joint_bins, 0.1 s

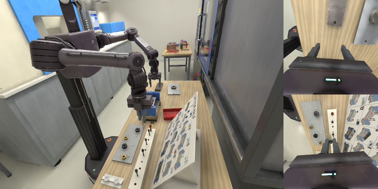R joints 106 54 -118 92 -75 9 42, 507 -326 202, 0 0 -100, 100 -8 0, 12. L joints 96 40 -127 87 -57 6 44, 510 262 90, 0 0 -100, 100 -6 0, 72. Torso joints 862. Base. Camera 644 -829 624, -21 85 -49, 98 18 -10

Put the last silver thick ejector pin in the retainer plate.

136 116 120 131 132 136 140 1 130 129 128 129 127 128 128 167 125 128 128 128
